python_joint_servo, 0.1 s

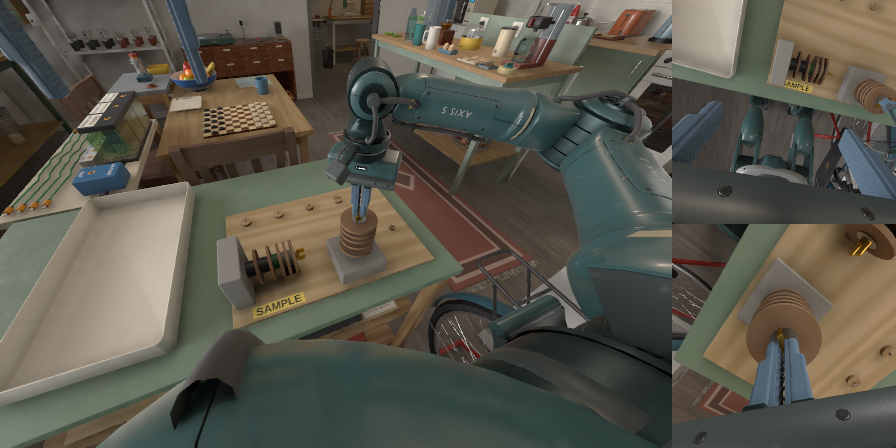R joints 91 51 -80 118 -85 99 -73, 395 -194 180, 0 -1 -100, 64 77 0, 4. L joints 144 16 -112 78 -39 98 -125, 412 59 424, 0 0 -100, 0 -100 0, 110. Torso joints 357. Base. Head -22 46. Camera 104 -30 485, 64 -25 -72, -37 -93 0
right.servo_j([1.585, 0.890, -1.398, 2.053, -1.484, 1.735, -1.276])
right.gripper.move(0.004)
left.servo_j([2.514, 0.272, -1.961, 1.358, -0.685, 1.715, -2.175])
left.gripper.move(0.110)
torso.move(0.357)
base.move(0.000, 0.000, 0.000)
head.move(-0.377, 0.811)

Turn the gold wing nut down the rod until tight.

right.servo_j([1.618, 0.896, -1.429, 2.049, -1.468, 1.715, -0.777])
right.gripper.move(0.000)
left.servo_j([2.515, 0.269, -1.960, 1.348, -0.683, 1.721, -2.178])
torso.move(0.354)
head.move(-0.377, 0.810)
